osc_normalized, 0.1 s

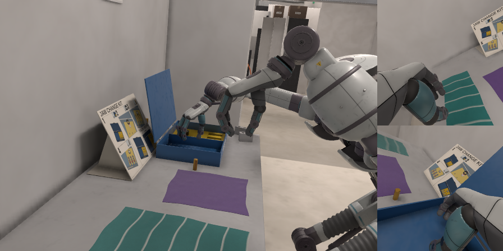R 745 -189 99, 4 2 -100, 88 47 5, 63, tips 22 16 153, 33 100 155, 9 100 154. L 642 526 356, 0 0 -100, -100 0 0, 29, tips 22 -33 154, 34 -82 155, 9 -82 155. Base. Camera 795 1386 598, -2 -96 -27, -100 0 8

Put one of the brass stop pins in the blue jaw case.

[-0.018, 0.150, 0.001, 0.004, -0.004, -0.094, -0.06, 0.000, 0.000, 0.000, 0.000, 0.000, 0.000, 0.000, 0.000, 0.000, 0.000, 0.000, 0.000, 0.000, 0.000, 0.000, 0.52, 0.000, 0.000, 0.000, 0.000, 0.000, 0.000, 0.000, 0.000, 0.000, 0.000, 0.000, 0.000]
